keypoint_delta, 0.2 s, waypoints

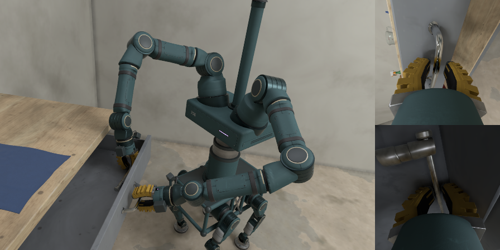R -164 707 900, 23 95 -19, 93 -27 -23, 18. L -97 681 689, -93 34 11, 34 94 -4, 30. Camera 1474, 5 48 88, 99 -10 0

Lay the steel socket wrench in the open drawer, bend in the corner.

R499504500498502503506499501 L499499499500499500501508500
